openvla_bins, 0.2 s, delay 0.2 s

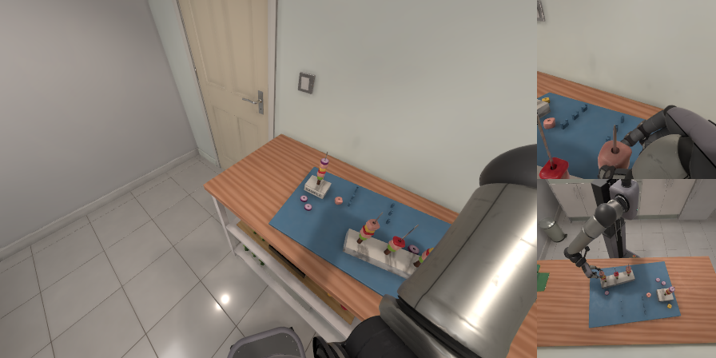R 464 174 459, -59 19 78, 57 -59 57, 13, tips 15 21 104, 13 55 105, 6 38 53, -8 37 47. Base. Camera 636, 0 -70 -71

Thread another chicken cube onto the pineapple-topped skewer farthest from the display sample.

128 129 129 128 128 128 0 127 124 130 127 132 130 128 128 128 128 128 128 128 128 128
